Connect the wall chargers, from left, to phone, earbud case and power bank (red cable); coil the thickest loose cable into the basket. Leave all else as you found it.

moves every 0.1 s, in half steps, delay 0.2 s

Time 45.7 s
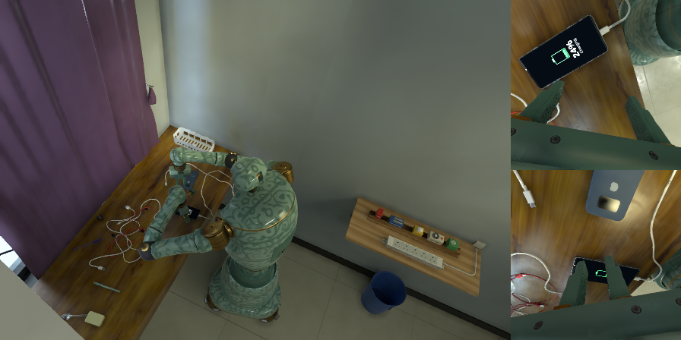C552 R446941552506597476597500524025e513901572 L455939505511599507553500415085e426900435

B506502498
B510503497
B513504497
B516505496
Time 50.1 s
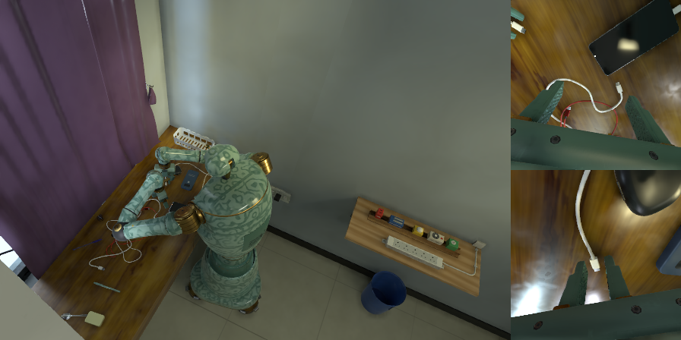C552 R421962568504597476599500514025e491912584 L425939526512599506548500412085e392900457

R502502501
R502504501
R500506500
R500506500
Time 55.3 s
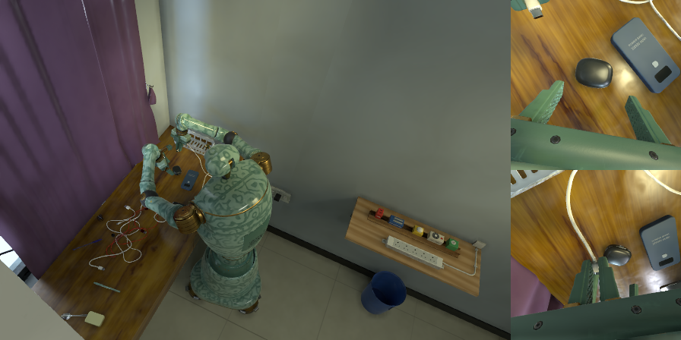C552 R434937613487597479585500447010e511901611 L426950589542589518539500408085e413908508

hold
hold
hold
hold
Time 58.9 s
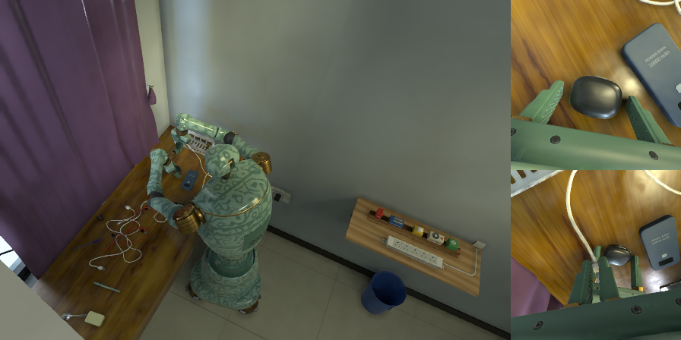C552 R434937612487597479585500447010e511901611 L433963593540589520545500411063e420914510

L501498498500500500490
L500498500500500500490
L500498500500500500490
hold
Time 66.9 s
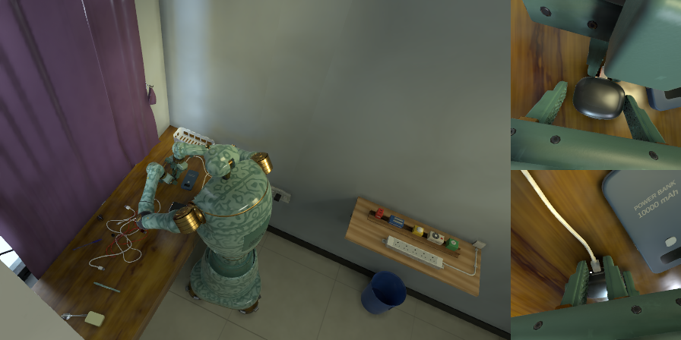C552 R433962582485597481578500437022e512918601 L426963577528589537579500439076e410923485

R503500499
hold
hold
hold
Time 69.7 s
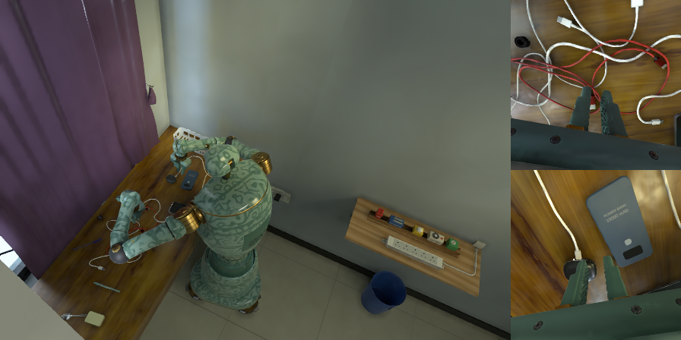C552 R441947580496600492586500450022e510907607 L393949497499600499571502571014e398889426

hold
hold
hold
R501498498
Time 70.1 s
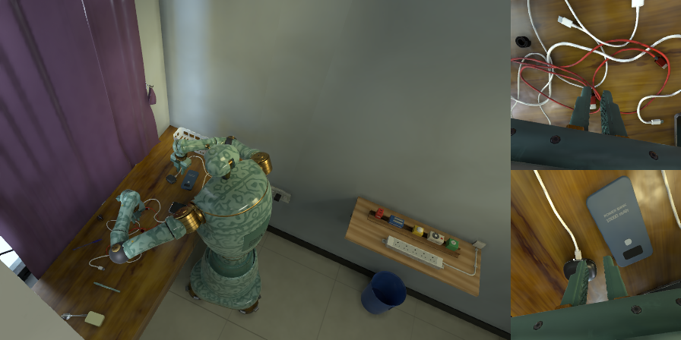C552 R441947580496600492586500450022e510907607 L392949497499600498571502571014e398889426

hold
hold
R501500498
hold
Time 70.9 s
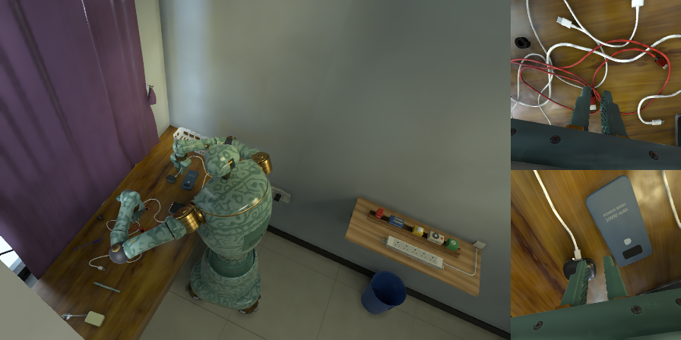C552 R441947579496600492586500450022e510907607 L392950497499600498573502569014e398890426

L490536502500518500500
L490538502500518500500
L491534500500516500500
L493524501502512501500
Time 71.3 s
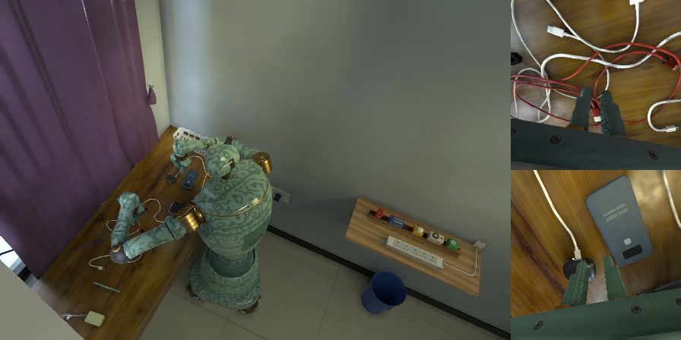C552 R441947579496600492586500450022e510907607 L390957498499600498580502560014e398893428

L497516501502508501500
L500506500
hold
hold
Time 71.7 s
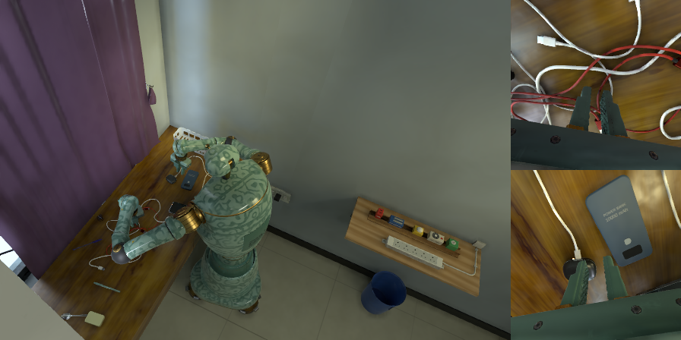C552 R441947579496600492586500450022e510907607 L389961498499600499584501554014e398895428

hold
L500502500
L500506500
L501508498
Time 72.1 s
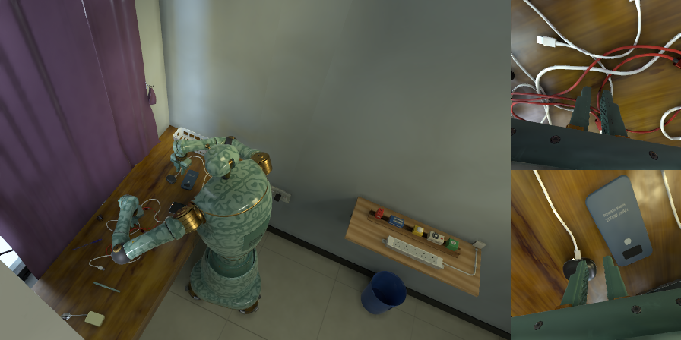C552 R441947579496600492586500450022e510907607 L389962498499600499584501554014e398895428

L501506498
L500504500
L500506500
L500506500
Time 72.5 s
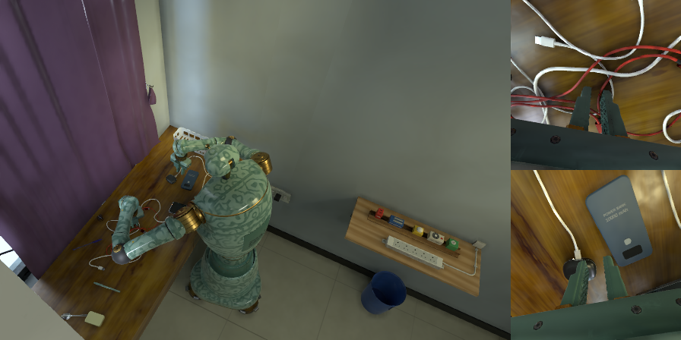C552 R441947579496600492586500450022e510907607 L389963498499600499584501554014e398896428

L502506501
L500500500
hold
hold
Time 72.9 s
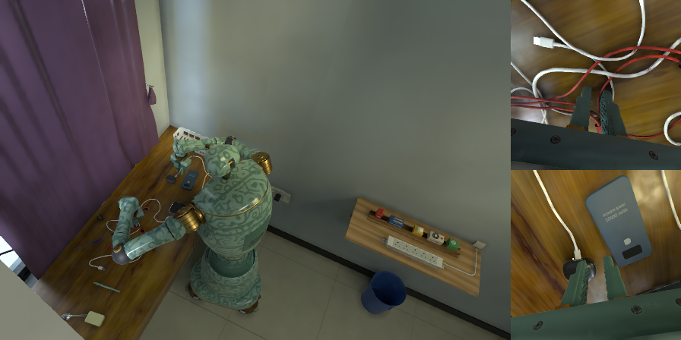C552 R441947579496600492586500450022e510907607 L389964498499600499584501554014e399896428

hold
hold
hold
L502500501500500500495
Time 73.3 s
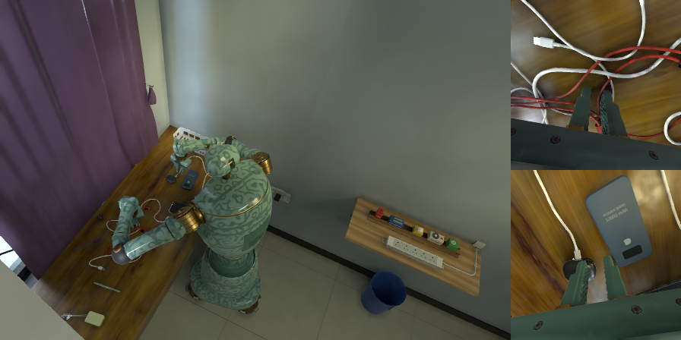C552 R441947579496600492586500450022e510907607 L389964498499600499584501554014e399896428

hold
L501498498500500500497
hold
L500500500500500500497
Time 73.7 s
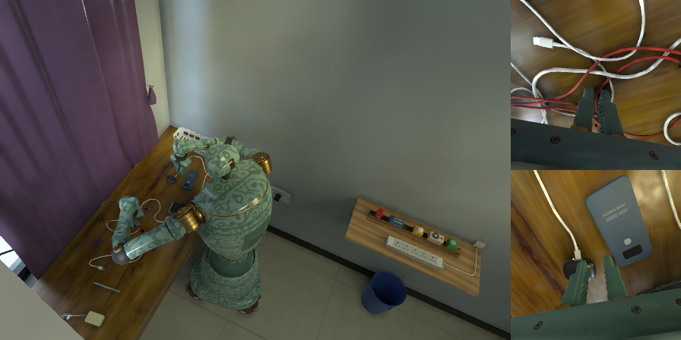C552 R441947579496600492586500450022e510907607 L389964498499600499584501554003e399896428

hold
hold
L504494502
L505488503500498500500
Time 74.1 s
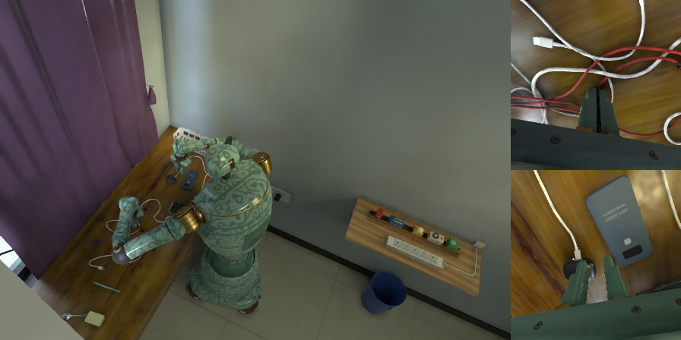C552 R441947579496600492586500450022e510907607 L389964498499600499584501554002e399896428

L512484506500490500505
L521482511500480500500
L531486518500466500500
L538488522500456500500
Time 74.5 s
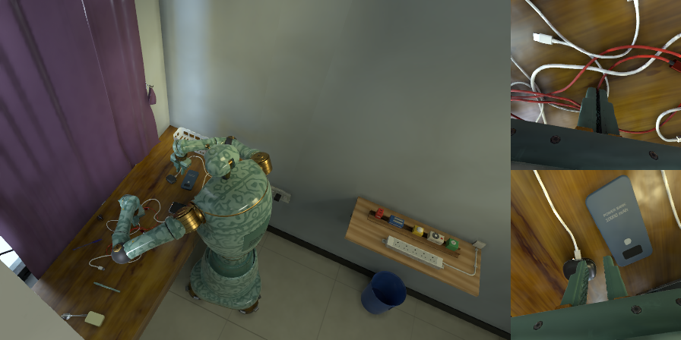C552 R441947579496600492586500450022e510907607 L391961499499600499579501561002e398896429

L545488517500456500500
L547486509500462500500
L549484501498472499500
L553480493499478497500
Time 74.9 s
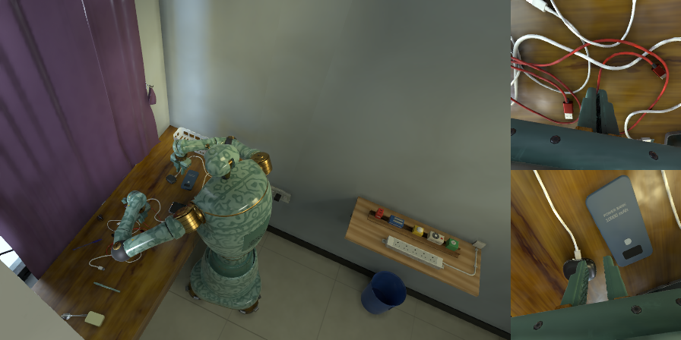C552 R441947579496600492586500450022e510907607 L402958503499600499555502584002e397897432

L550478490501482498500
L546474490500486500500
L539466489500490500500
L533458488498494499500
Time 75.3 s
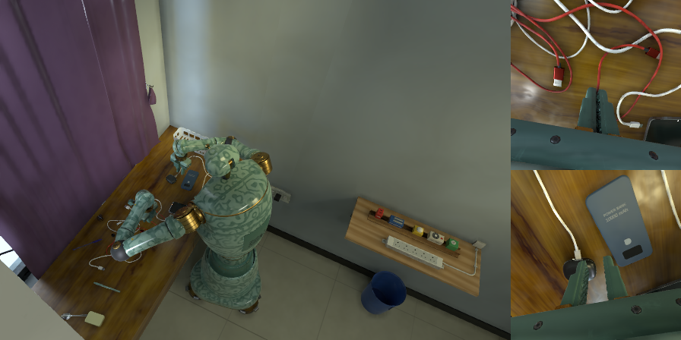C552 R441947579496600492586500450022e510907607 L412953501500600499544501590002e397895431

L527454487
L522456489
L514466489
L510478494
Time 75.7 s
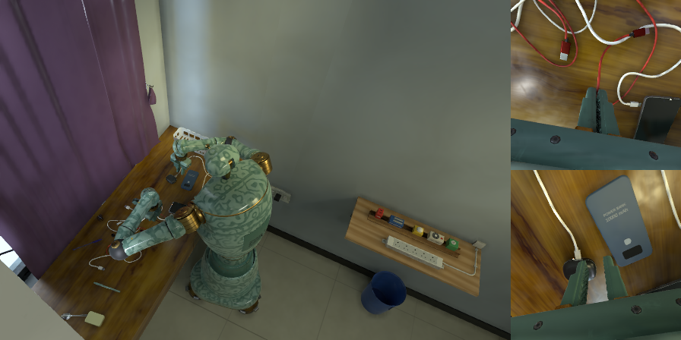C552 R441947579496600492586500450022e510907607 L417944499500600498542502591002e396891431

L506490496
hold
hold
L500498500
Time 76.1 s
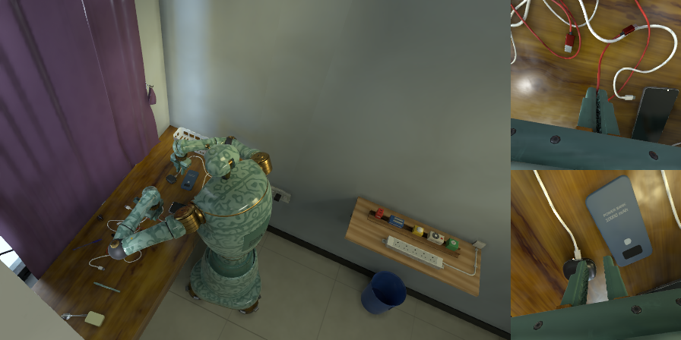C552 R441947579496600492586500450022e510907607 L418941498500600498542502591002e395889431

hold
hold
L495494497502502501500
L488488494502506501500
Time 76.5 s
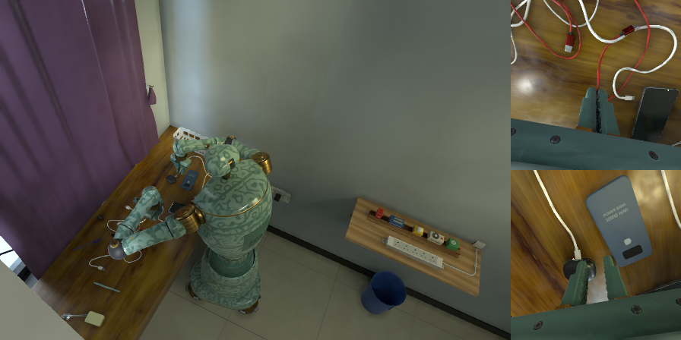C552 R441947579496600492586500450022e510907607 L418941498500600498542502591002e395889431

L475476487500512500500
L464466483501516498500
L458460481503520499500
L454454481502522501500
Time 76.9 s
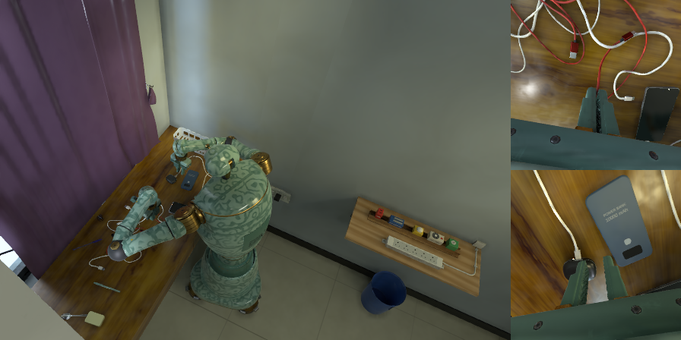C552 R441947579496600492586500450022e510907607 L413937496500600499550501587002e397885426

L454448481500524500500
L455446483500526500500
L455446486500526500500
L457448487499526502500
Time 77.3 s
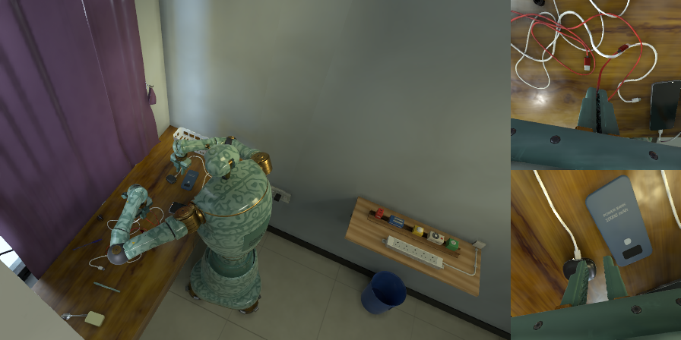C552 R441947579496600492586500450022e510907607 L403926492500600500565500576002e399879420

L467458490499522502500
L480472492500514500500
L488484496500506500500
L496494498
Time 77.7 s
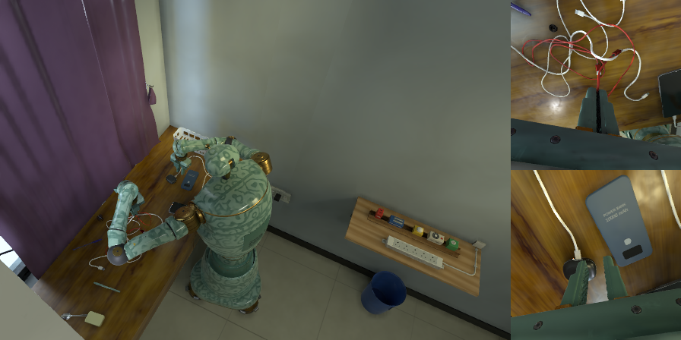C552 R441947579496600492586500450022e510907607 L396917489500600500576500565002e400876419

hold
hold
hold
hold
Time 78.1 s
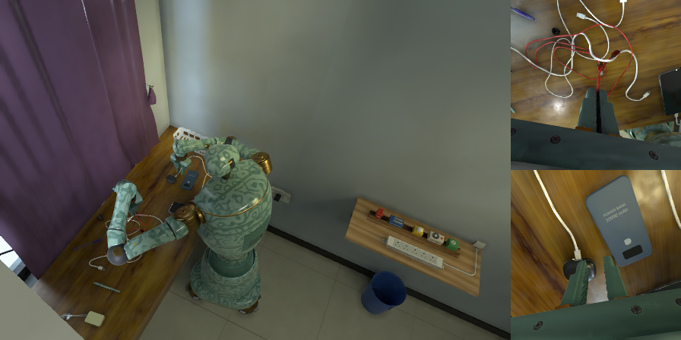C552 R441947579496600492586500450022e510907607 L395916489500600500576500564002e400876419

L502500501500510500500
L504500502498522499500
L507498504496538498500
L511498505495550497500
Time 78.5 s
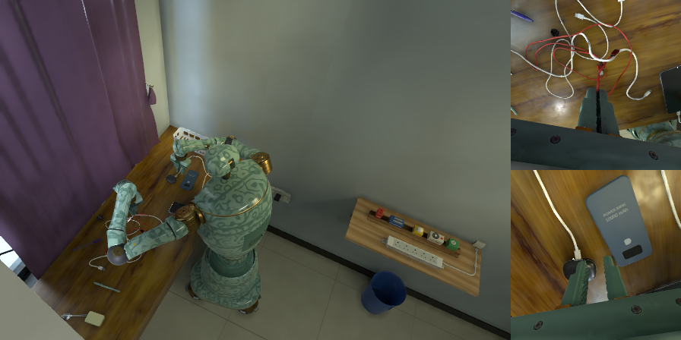C552 R441947579496600492586500450022e510907607 L395916489501600499581500558002e399876419

L512500504495558497500
L512500504494562499500
L511500505494564499500
L512500506493564501500
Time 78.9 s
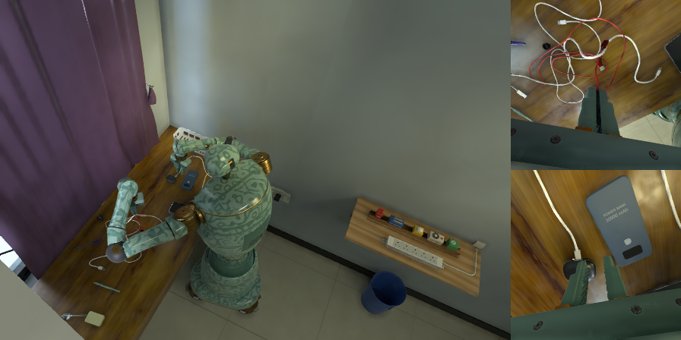C552 R441947579496600492586500450022e510907607 L397916491501600495598500520002e397878423

L513502509493562501500
L517504511493562501500e487498525
L519506512492564503500e487490525
L518504514494562504500e489488521
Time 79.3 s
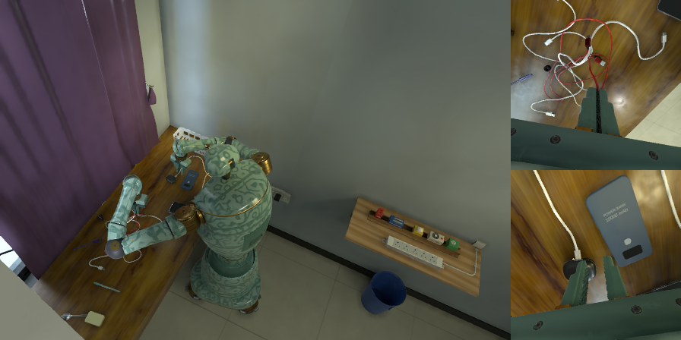C552 R441947579496600492586500450022e510907607 L400917493497599489596500472002e395879429

L518504514495560504500e491492518
L516504513496556503500e493496519
L513504509496542503500e494496515
L508502506499526502500e497498510
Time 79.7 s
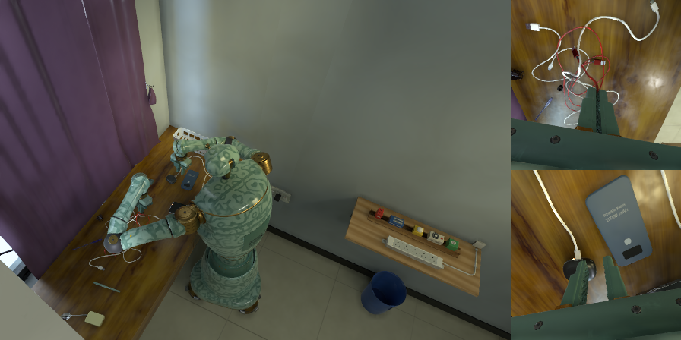C552 R441947579496600492586500450022e510907607 L404918495489599488574500432002e392878433

L505500503500514500500
hold
hold
hold
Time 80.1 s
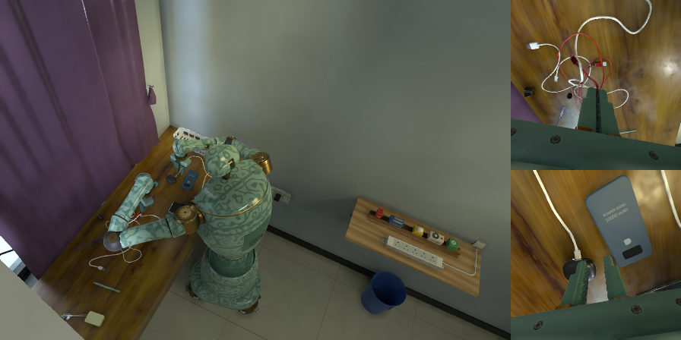C552 R441947579496600492586500450022e510907607 L405919497487599489564500423002e392878435

hold
hold
L509488505503496499500
L519474512505494494500
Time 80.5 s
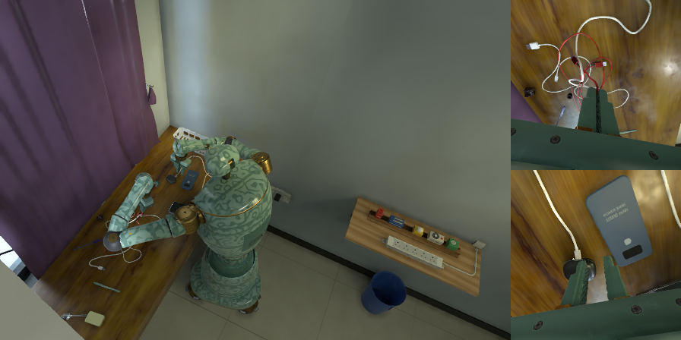C552 R441947579496600492586500450022e510907607 L405919497487599489564500423002e392878435

L529456522511490488500
L538442531515486483500
L543434534516484481500
L542436533516484481500
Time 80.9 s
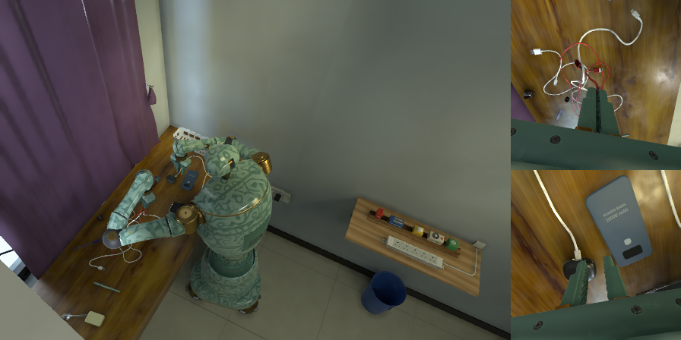C552 R441947579496600492586500450022e510907607 L410910501495600496570500428002e391874437

L532450525514488487500
L520468517509492491500
L512484508505496496500
hold
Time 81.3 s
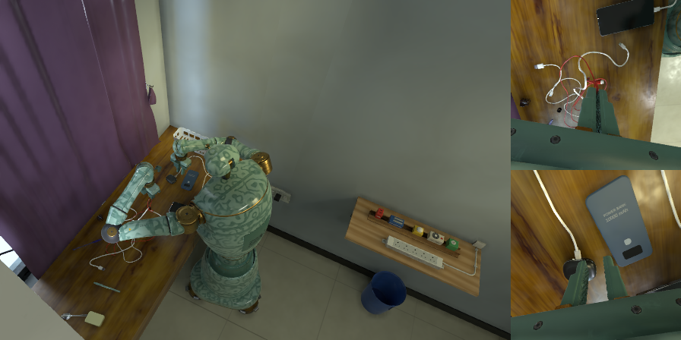C552 R441947579496600492586500450022e510907607 L418899507505600506576500436002e390869440

hold
hold
hold
hold
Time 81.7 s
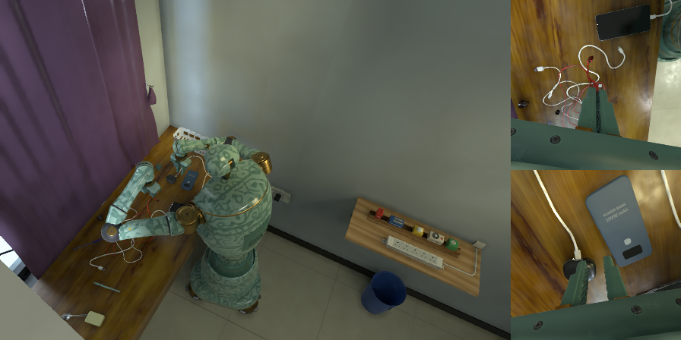C552 R441947579496600492586500450022e510907607 L418899507506600506576500436002e390869441

hold
hold
L500498500
hold
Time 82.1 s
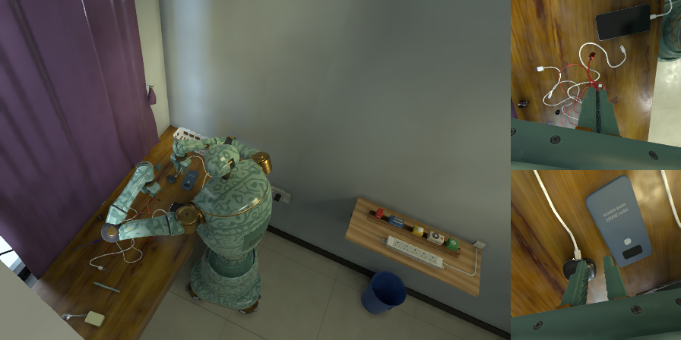C552 R441947579496600492586500450022e510907607 L418899507506600506576500436002e390869441

hold
hold
hold
hold
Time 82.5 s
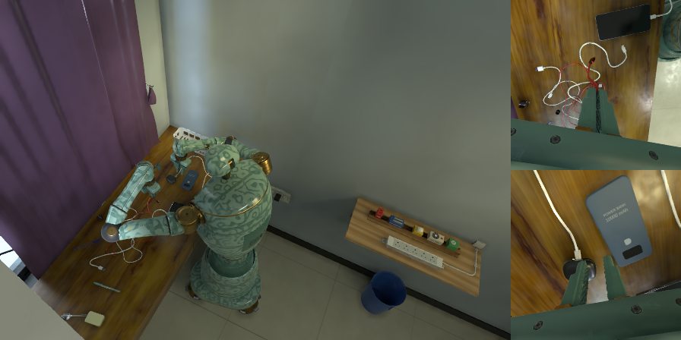C552 R441947579496600492586500450022e510907607 L418899507506600506576500436002e390869441

hold
hold
L497506514500496500500
L490514533500492500500
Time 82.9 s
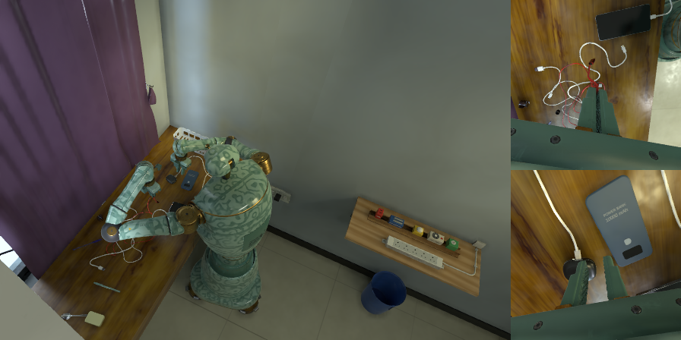C552 R441947579496600492586500450022e510907607 L418899507506600506576500436002e390869441

L481524560499488502500
L474532581499484502500
L471538595499482502500
L469540599500482504500e496532590
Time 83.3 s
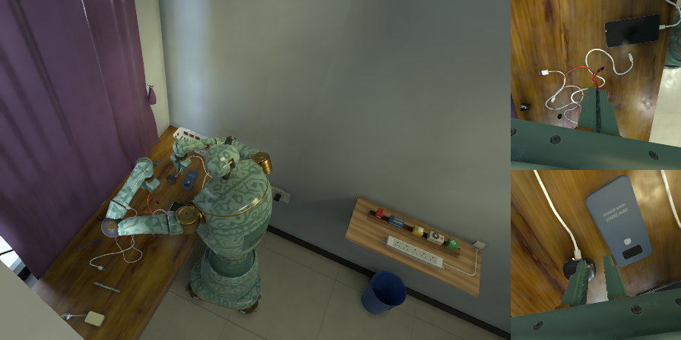C552 R441947579496600492586500450022e510907607 L414904519505600505582499442002e387871452

L469542599500480504500
L470546597501480503500
L471554586498482504500
L473562574498486504500
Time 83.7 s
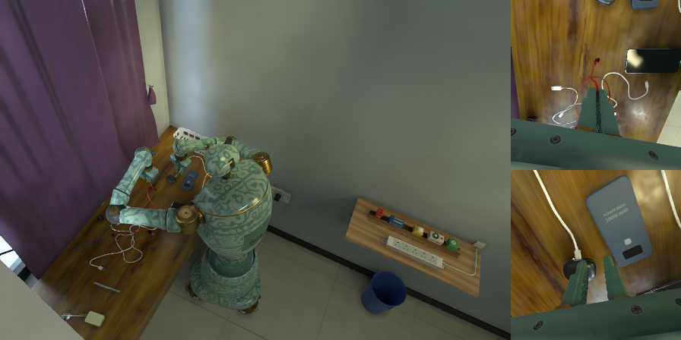C552 R441947579496600492586500450022e510907607 L407913540503600504589499454002e388878471

L478568561498488504500
L479572550497488505500e520552544
L483570534498492504500e518552530
L487566516499494502500e514546512
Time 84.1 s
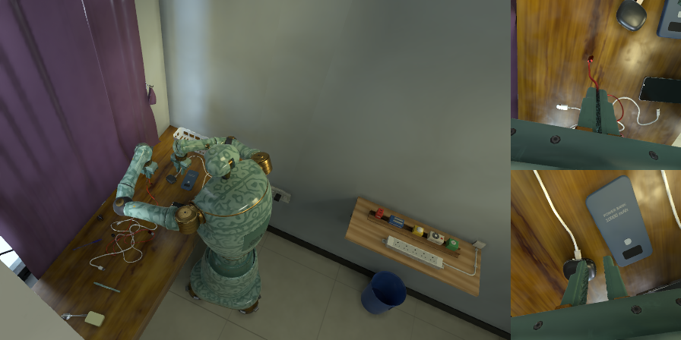C552 R441947579496600492586500450022e510907607 L401928554501600500593499464002e391887484

L490558497e509540496
L492554485e506538483
L491550478
L491548473
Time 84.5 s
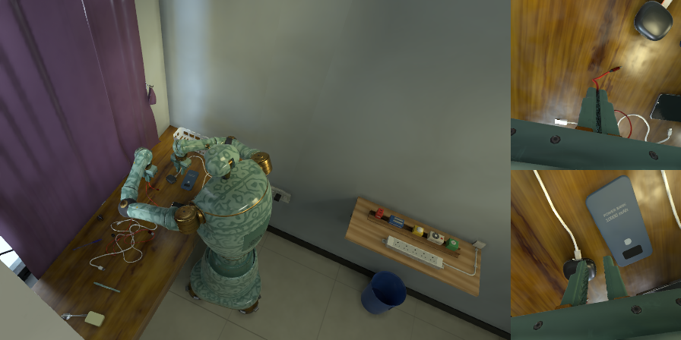C552 R441947579496600492586500450022e510907607 L399941555500600500594500466002e394896484

L490546470
L490544468
L490542468
L489542469
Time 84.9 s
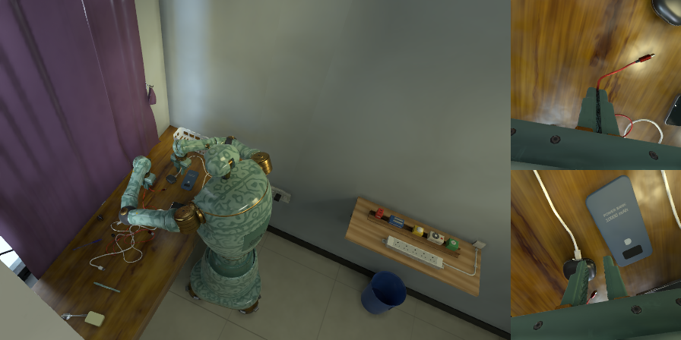C552 R441947579496600492586500450022e510907607 L396953548500600500594500466002e394902477

L491540473
L494534477
L496524482
L497516489
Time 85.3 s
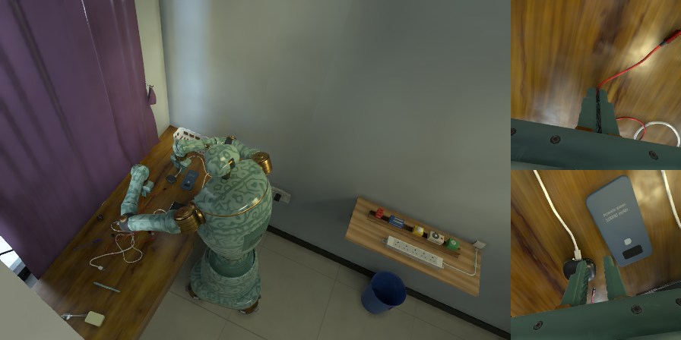C552 R441947579496600492586500450022e510907607 L395961542500600500594500466002e395907471

L498508495
hold
hold
hold
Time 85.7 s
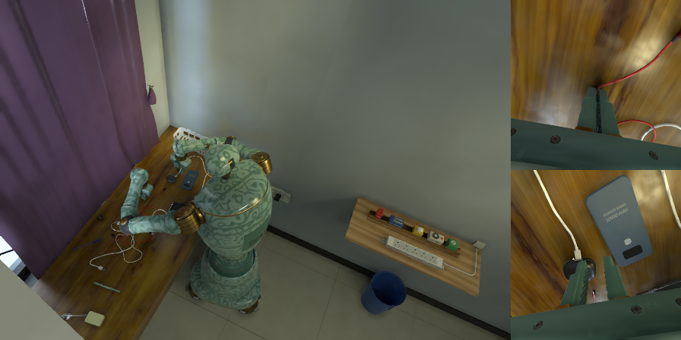C552 R441947579496600492586500450022e510907607 L394963541500600500594500466002e396908469

hold
hold
hold
hold
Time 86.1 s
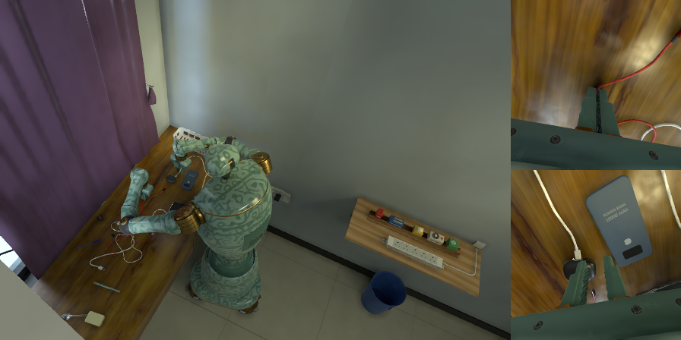C552 R441947579496600492586500450022e510907607 L394963541500600500594500466002e396908469

hold
hold
hold
hold
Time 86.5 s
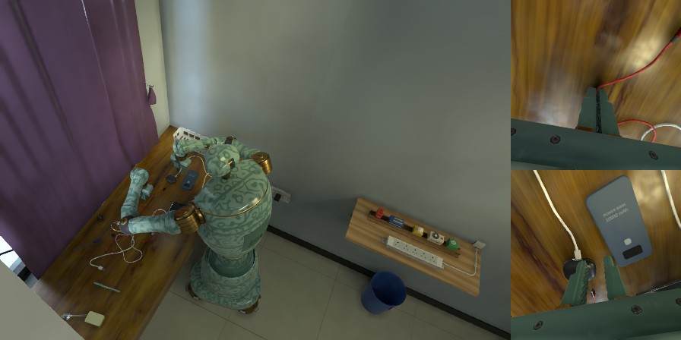C552 R441947579496600492586500450022e510907607 L394963541500600500594500466002e396908469

hold
hold
hold
L500500500499500502522
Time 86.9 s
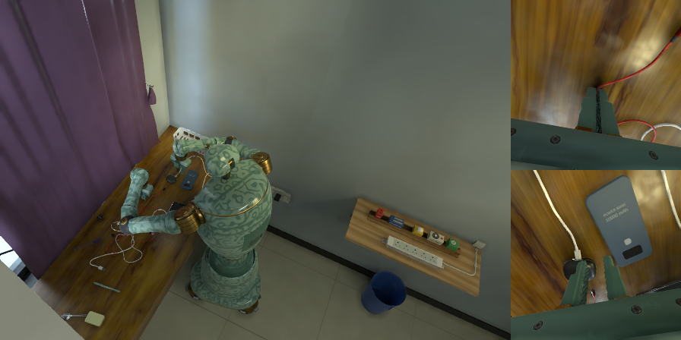C552 R441947579496600492586500450022e510907607 L394963541500600500594500466002e396908469

hold
L501498498500500500500
L501498498
hold
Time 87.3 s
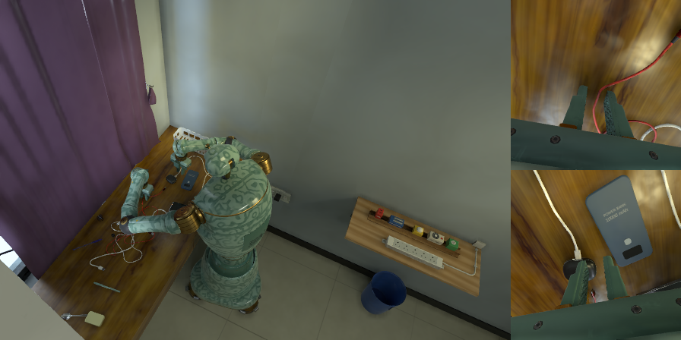C552 R441947579496600492586500450022e510907607 L394963541500600500594500466024e396908470

hold
L502490501
L502478501
L510468503503502499500
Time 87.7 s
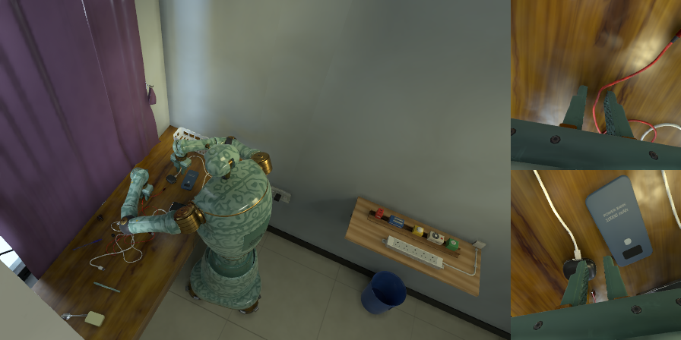C552 R441947579496600492586500450022e510907607 L394962541500600500594500466024e396907470

L522462509508504497500
L541464521514504494500
L557472529518506491500e505512503
L568480535521508490500
